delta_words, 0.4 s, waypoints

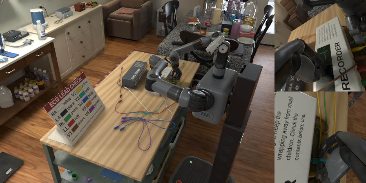R 294 1096 1734, -31 89 -35, 75 45 49, 0, tips 15 34 108, 25 54 110, 6 45 63, -14 43 57. L 148 1028 1698, 1 100 -1, -6 -1 -100, 0, tips 16 -41 122, 24 -52 125, 6 -51 125, -13 -52 121. Base. Camera 1129, 0 57 82, 100 0 0

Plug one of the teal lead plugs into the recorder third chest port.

R left 7 away 3 tipaway 0t503508497i499492495m500500500r500500500 L down 9 near 2 tipaway 0t501499499i500501500m500500500r500500500 B500500500
